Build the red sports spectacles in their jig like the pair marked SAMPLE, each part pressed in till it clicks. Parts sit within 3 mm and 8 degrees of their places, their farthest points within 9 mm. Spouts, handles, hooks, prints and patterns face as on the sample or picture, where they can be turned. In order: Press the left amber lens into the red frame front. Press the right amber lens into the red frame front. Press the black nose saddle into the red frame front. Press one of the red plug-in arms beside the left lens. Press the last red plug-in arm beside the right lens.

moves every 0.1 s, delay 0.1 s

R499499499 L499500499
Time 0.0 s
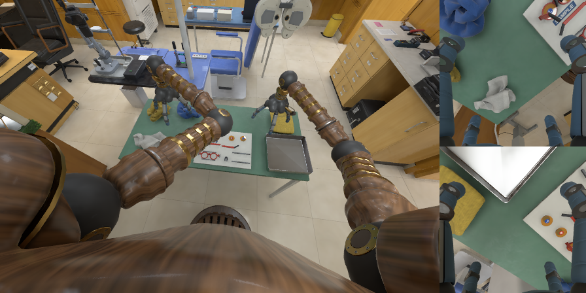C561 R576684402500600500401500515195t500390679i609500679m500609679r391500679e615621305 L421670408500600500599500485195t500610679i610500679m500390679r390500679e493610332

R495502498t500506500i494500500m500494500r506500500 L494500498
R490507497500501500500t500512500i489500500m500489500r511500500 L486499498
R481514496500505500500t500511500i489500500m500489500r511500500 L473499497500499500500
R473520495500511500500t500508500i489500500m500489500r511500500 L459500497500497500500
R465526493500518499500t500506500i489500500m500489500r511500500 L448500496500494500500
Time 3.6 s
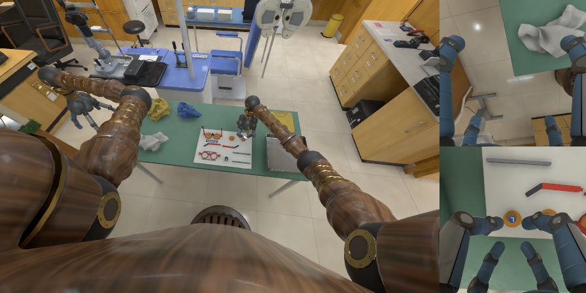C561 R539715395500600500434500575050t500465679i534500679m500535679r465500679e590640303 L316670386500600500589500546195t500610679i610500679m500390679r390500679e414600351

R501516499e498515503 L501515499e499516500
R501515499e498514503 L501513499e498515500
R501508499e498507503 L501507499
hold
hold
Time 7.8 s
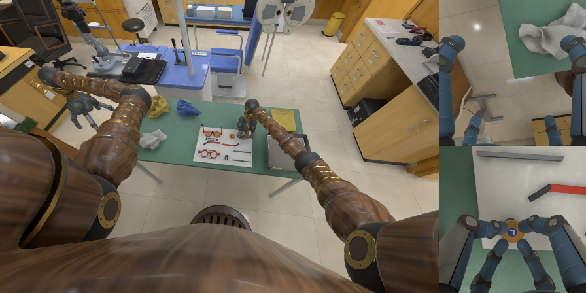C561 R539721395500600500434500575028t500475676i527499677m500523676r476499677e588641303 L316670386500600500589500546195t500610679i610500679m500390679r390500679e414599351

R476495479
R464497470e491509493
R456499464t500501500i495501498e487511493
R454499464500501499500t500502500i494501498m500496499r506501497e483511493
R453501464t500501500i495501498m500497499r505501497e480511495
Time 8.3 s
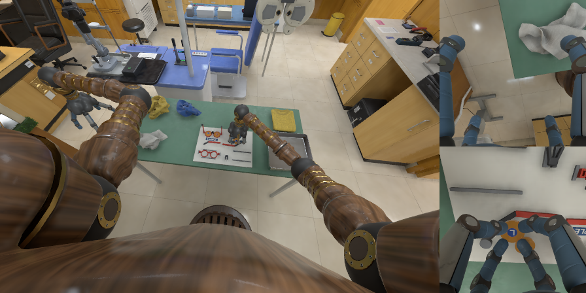C561 R521719381500600500434500575028t500476676i527499677m500523676r476499677e585646298 L316670386500600500589500546195t500610679i610500679m500390679r390500679e414599351

R452501466499501500500t500501500i494501498m500496499r506501497e478508497
R450500470t500501499i492500496m500496498r508500496e475504503
R446500476
R444501483499501500500
R443500488i492501496r508501496
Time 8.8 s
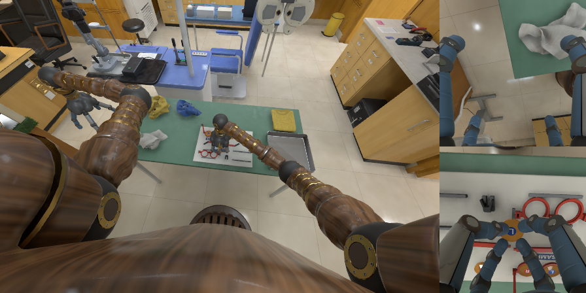C561 R493720366501600499435501576024t500478675i527499677m500521676r476499677e573650297 L316670386500600500589500546195t500610679i610500679m500390679r390500679e415600351

R445501491
R451503492e465488516
R468506495
R484509497
R496506499
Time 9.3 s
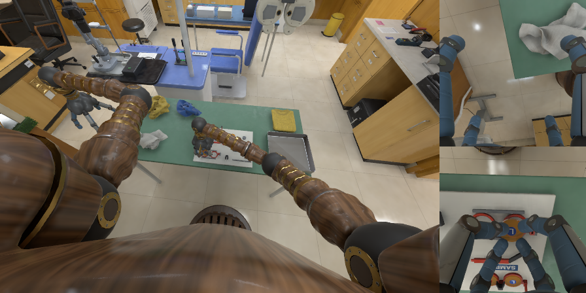C561 R469722362502600498436502577023t500478675i527499677m500521676r476499677e555646304 L316670386500600500589500546195t500610679i610500679m500390679r390500679e416600351

R500501499
hold
hold
hold
hold
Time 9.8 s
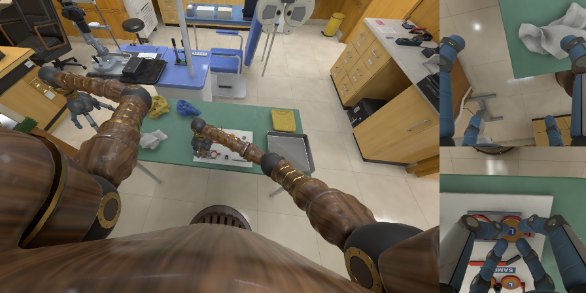C561 R467724362501600499436502577023t500478675i527499677m500521676r476499677e553646304 L316670386500600500589500546195t500610679i610500679m500390679r390500679e415600351

hold
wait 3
R501501500
R501503501500501500500
R500504501499501499500
R500504500
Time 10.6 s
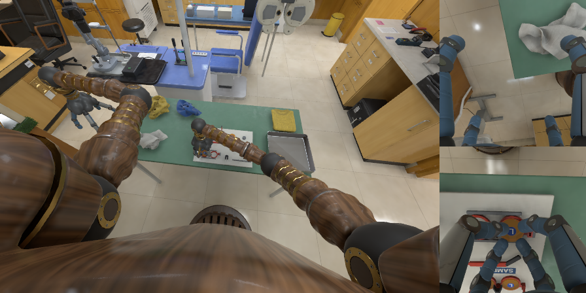C561 R468724362501600499436502577023t500478675i527499677m500521676r476499677e553646304 L316670386500600500589500546195t500610679i610500679m500390679r390500679e415600351

hold
hold
hold
hold
Rt500498501i494500497m500502501r505500497
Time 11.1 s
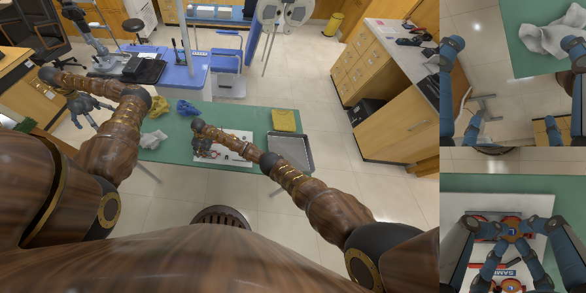C561 R467726363502600498437503577021t500478675i527500677m500518674r476500677e552645305 L316670386500600500589500546195t500610679i610500679m500390679r390500679e415600351

Rt500495503i499500500m500508503r499500500
R501496499t500492503i504500501m500512504r494500501
R501493499t500494503i505500502m500510504r493500502
R501494499
Ri502500501
Rr499500500
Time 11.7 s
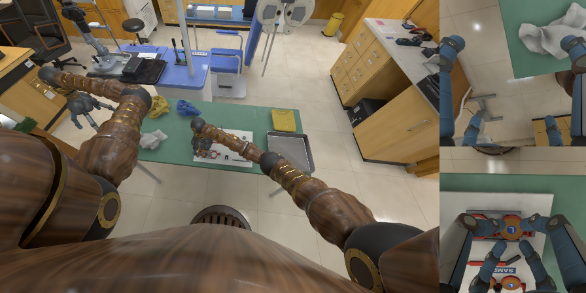C561 R467724363502600498437503577039t500470679i530500679m500529678r471500678e552645305 L316670386500600500589500546195t500610679i610500679m500390679r390500679e415600351

hold
Rt500503500i497500500m500498500r502500500
Rt500506500i495500500m500495500r505500500
Rt500506500i494500500
Rt500506500i494500500m500494500r505500500
Rt500506500i494500500m500494500r505500500
Rt500506500i494500500m500494500r505500500
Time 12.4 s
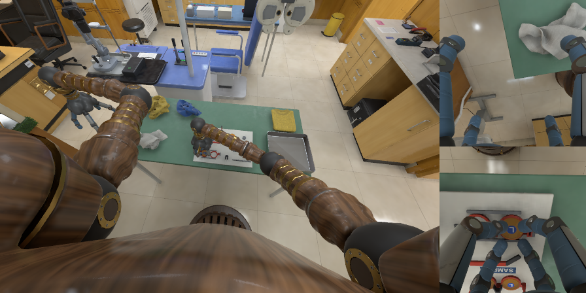C561 R467724363502600498437503577031t500476679i526500679m500526679r473500679e552645305 L316670386500600500589500546195t500610679i610500679m500390679r390500679e415600351

Rt500506500i494500500m500494500r505500500
Rt500506500i494500500m500494500r505500500
Rt500506499i494500499m500494499r506500499
Ri493500499m500494499r506500499
Rr505500500
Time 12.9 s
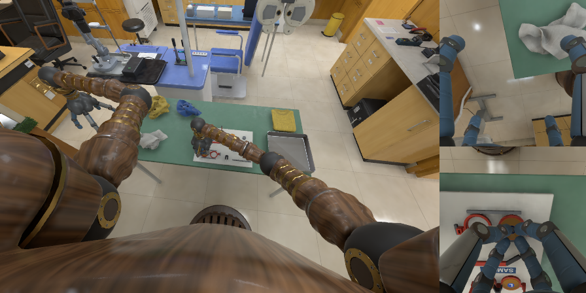C561 R467724363502600498437503577011t500486679i517500679m500516679r481500679e552645305 L316670386500600500589500546195t500610679i610500679m500390679r390500679e415600351

Rt500501500i497500500r504500500
Rt500501499i497500498m500498499r502500499
Rt500506497i490500495m500491495r508500495
Rt500501500i498500499m500499500r501500500
R502502497t500502499i495500497m500497498r504500498
R502505495i495500498r504500499
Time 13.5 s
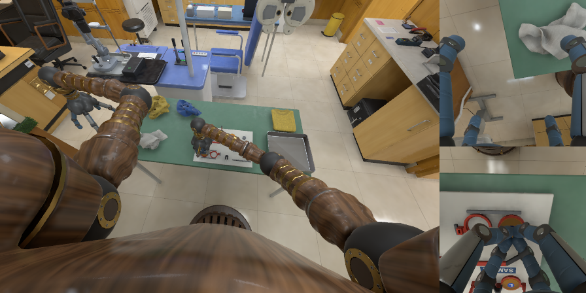C561 R467724363502600498437503577004t500488679i512500679m500512678r486500678e552645305 L316670386500600500589500546195t500610679i610500679m500390679r390500679e415600351

R502508495t500500501i499500500m500500501r502500500
R502509497t500500501i500500501m500500501r501500501
R502513498
R501517498t500499500i501500500
R502517498
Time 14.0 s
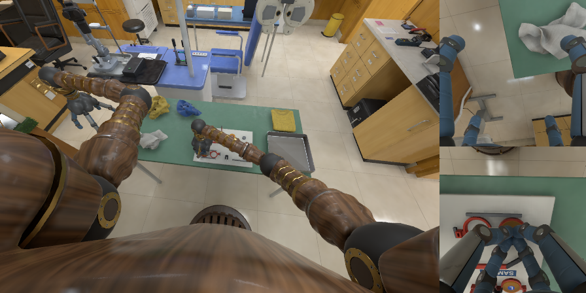C561 R467726363501600498437502577003t500489679i511500679m500512678r488500679e552646305 L316670386500600500589500546195t500610679i610500679m500390679r390500679e415600352

hold
Ri500500501r501501501
hold
R502516497t500496500i503501501m500505501r497501501
R502509497t500489500i511501501m499510501r490501501
R502501497t500485500i518502501m499515501r482502501
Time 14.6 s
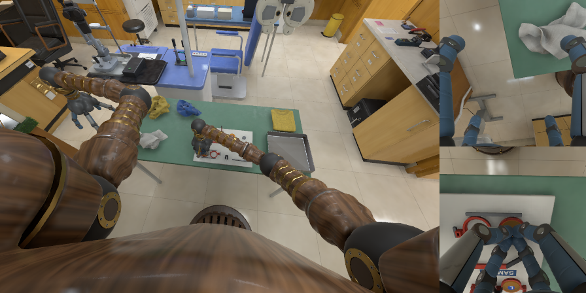C561 R467726364501600498437502577004t500488678i512499678m500511678r488499678e552646305 L316670387500600500589500546195t500610679i610500679m500390679r390500679e415600352

R505493497t500480501i527501501m500523501r474501501
R510488498t500481501i528500501m500527501r471500501
R523484499t500491501i512499501m500514501r487500501e518500500
R536483500500501500500t500498501i500499501m500504501r499499501e527502496
R546484502t500502500i494500500m500497500r505499500e532505491
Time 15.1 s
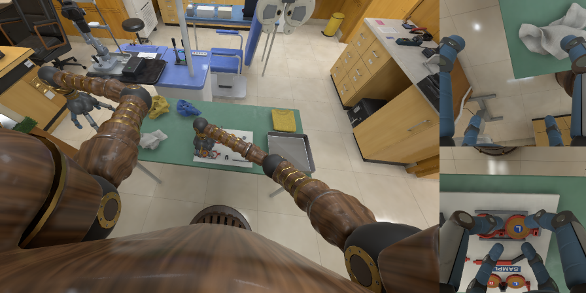C561 R471723362502600498437503577052t500464678i539501678m500536678r462501678e558647302 L316670386500600500589500546195t500610679i610500679m500390679r390500679e416599351

R551485502500501500500m500497500e532506488
R553485504500502500500e532505488
R551484507500502500500i499500500
R547482516500502499500r501500500
R542481526500502499500
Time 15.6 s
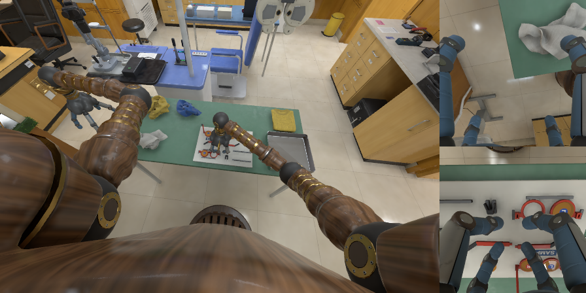C561 R498713365500600499439501579051t500465679i535500679m500535679r464500679e576651295 L316670386500600500589500546195t500610679i610500679m500390679r390500679e415599351

R533480536500502500500
R523481543500502500500 L501499499
R518486547e498470534
R515493547501501500500e495471533
R512510534
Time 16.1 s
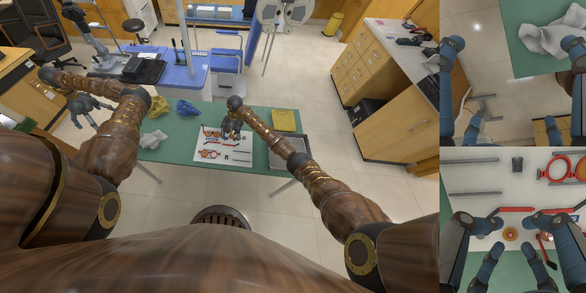C561 R514704385500600499442501581050t500465679i535500679m500535679r465500679e580642305 L316670386500600500589500546195t500610679i610500679m500390679r390500679e414599351

R507527518
R504529506
R502521500
R501511497
hold
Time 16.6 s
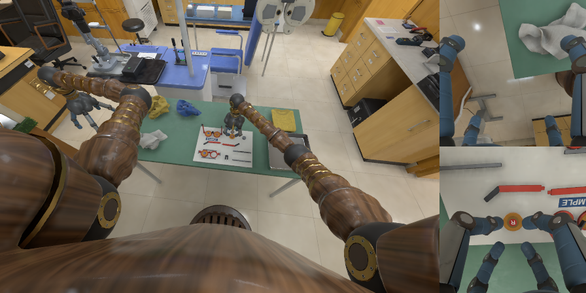C561 R518714396500600499442501581050t500465679i535500679m500535679r465500679e577638310 L316670385500600500589500546195t500610679i610500679m500390679r390500679e415599351

R501500499
hold
hold
R500503499
R500509499
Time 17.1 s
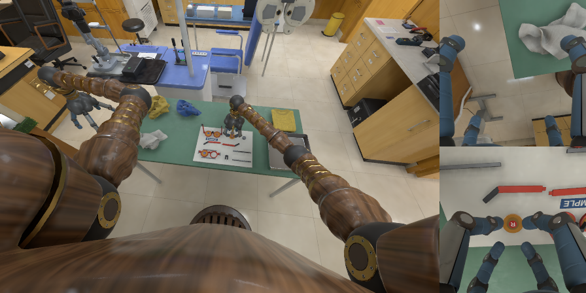C561 R518715396500600500442500581050t500465679i535500679m500535679r465500679e577638309 L316670386500600500589500546195t500610679i610500679m500390679r390500679e415599351

R501516499
R501520499
R500517499
R500512499
R501506498501500500500
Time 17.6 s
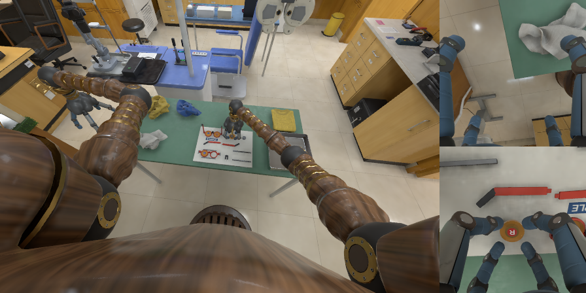C561 R517724396500600499442501581050t500465679i535500679m500535679r465500679e574639309 L316670386500600500589500546195t500610679i610500679m500390679r390500679e415599351

R501501498
hold
hold
Rt500502500i498500500m500498500r502500500
Rt500505500i495500500m500495500r504500500
Rr504500500
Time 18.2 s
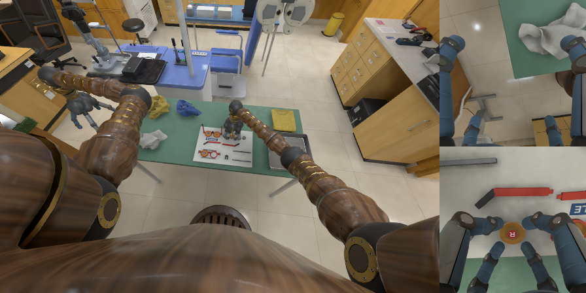C561 R517725396500600500442500581048t500466679i534500679m500534679r466500679e574640308 L316670386500600500589500546195t500610679i610500679m500390679r390500679e415599351

Rt500505500i495500500m500495500r504500500
Rt500505500i495500500m500495500r504500500
Rt500500499i499500500m500499500r505500500
Rt500502499i497500498m500496498r503500499
Rt500505497i492500496m500492496r506500496
Rt500506498r506500496
hold
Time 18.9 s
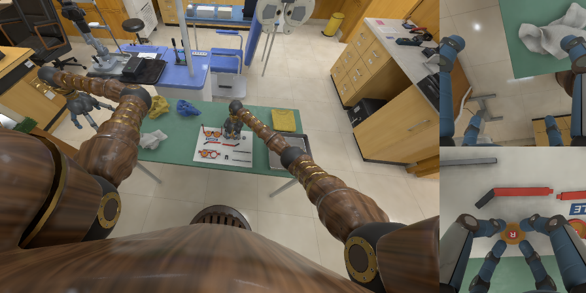C561 R517725396500600500442500581039t500471679i529500679m500530679r471500679e574640309 L316670386500600500589500546195t500610679i610500679m500390679r390500679e415599351

hold
hold
R501498499r504500499
Rm501493497
R501498498i496500498m500495498r504500499
R501496498t500502499i495500498m500495498r505500498
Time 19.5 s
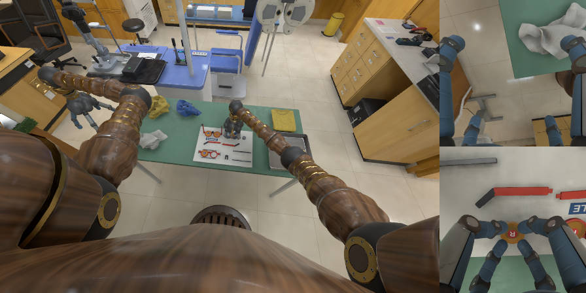C561 R517724396500600500442500581031t500475677i525500677m500525677r474500677e574640309 L316670386500600500589500546195t500610679i610500679m500390679r390500679e415599351

R501493499t500503499i494500498m500494498r506501498
R501492499i493500497m500494498r507501497
R501492498t500504498i492500496m500494497r508501496
R501494498
Re499494505
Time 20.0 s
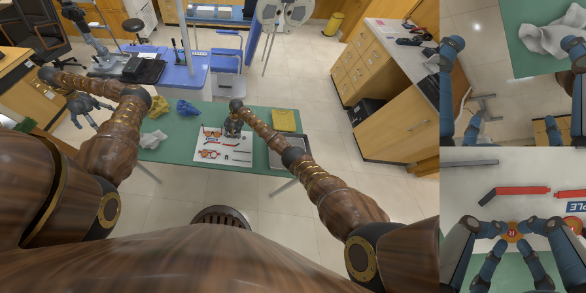C561 R518721396500600500442500582028t500476677i525500677m500524677r474499677e575640308 L316670386500600500589500546195t500610679i610500679m500390679r390500679e415599351

hold
hold
R500490499
R500481496
R501476482
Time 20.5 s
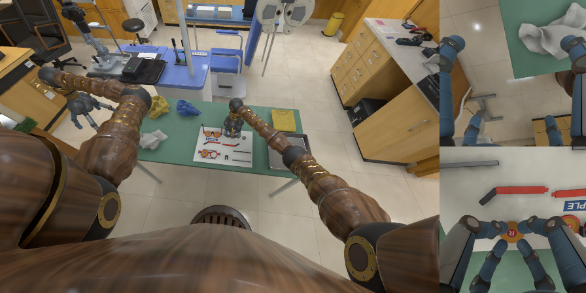C561 R517719396500600500442500581028t500476677i525500677m500524677r474500677e576639309 L316670386500600500589500546195t500610679i610500679m500390679r390500679e415600351

R500478466
R498489451499499500500e514520474
R495502443e510524468
R485510445498499499500
R472513452
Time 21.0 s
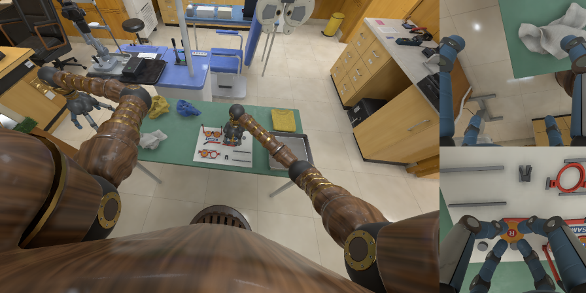C561 R515713374500600500441500581028t500476677i525500677m500524677r474500677e583648296 L316670386500600500589500546195t500610679i610500679m500390679r390500679e414599351

R457513466498499499500
R448512480
R447511489499499499500e469493519
R451511492e471491519
R467511495500499501500
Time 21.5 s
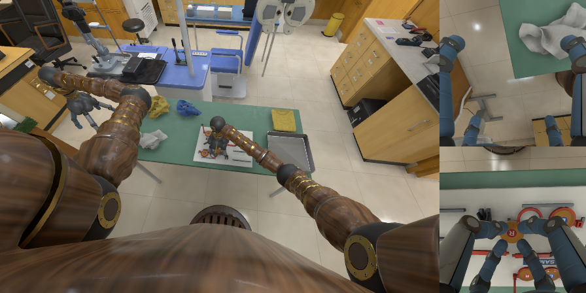C561 R491720361502600498440503580028t500476677i525500677m500524677r474500677e571653294 L316670386500600500589500546195t500610679i610500679m500390679r390500679e415599351

R484512496
R496507498
hold
hold
hold
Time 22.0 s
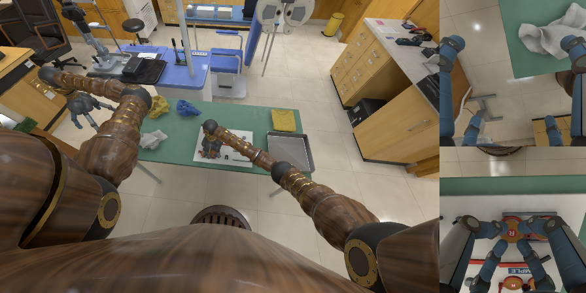C561 R484724360501600498439502580028t500476677i525500677m500524677r474500677e565652297 L316670386500600500589500546195t500610679i610500679m500390679r390500679e415600351

R500501499
R500503499
R501505498500500499500
R501504498
R501502499
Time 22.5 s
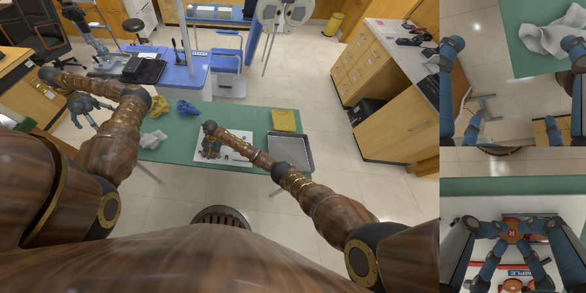C561 R484726360502600498439503580028t500476677i525500677m500524677r474500677e565652297 L316670386500600500589500546195t500610679i610500679m500390679r390500679e415600351

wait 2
Rt500503498
Rt500501499i496500498m500497498r505500498
Rt500497501i501500500m500503501r499500500
Rt500494502i505500501m500507502r496500501
Rt500494502i506500502r495501502
R501496499
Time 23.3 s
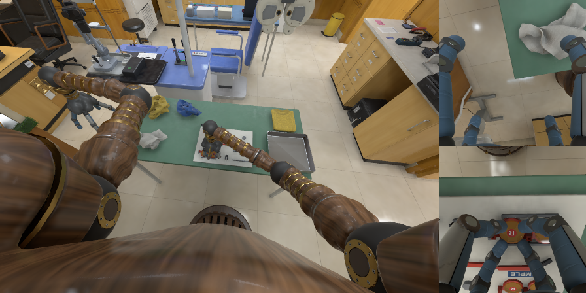C561 R484726360502600498440503580033t500473678i526500677m500526677r473500677e564652297 L316670386500600500589500546195t500610679i610500679m500390679r390500679e415600351

R501493499
R501494499r499500500
hold
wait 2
Rt500505500i495500500m500496500r505500500
hold
